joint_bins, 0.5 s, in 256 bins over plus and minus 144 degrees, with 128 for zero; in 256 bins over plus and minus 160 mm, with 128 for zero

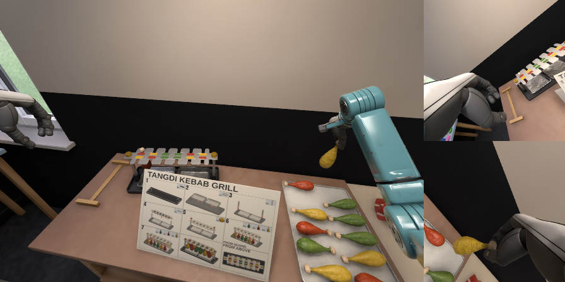R joints 51 37 -10 84 9 -96 5, 558 -505 283, -14 -37 -92, 95 -33 -1, 7, tips 16 31 124, 15 60 126, 7 45 63. L joints 77 63 -39 105 69 -95 30, 495 367 415, 0 0 -100, -100 1 0, 32, tips 15 -23 124, 24 -70 125, 6 -70 125. Torso joints 391. Base. Head -6 36. Camera 129 -9 642, 80 -8 -59, -10 -99 0

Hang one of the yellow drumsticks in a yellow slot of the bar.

128 128 128 128 128 128 128 0 128 128 128 128 128 128 128 128 128 128 128 128 128 128 128 128 85 128 128 128 128 128 128 128 128 128 128 137 152 129 128 128
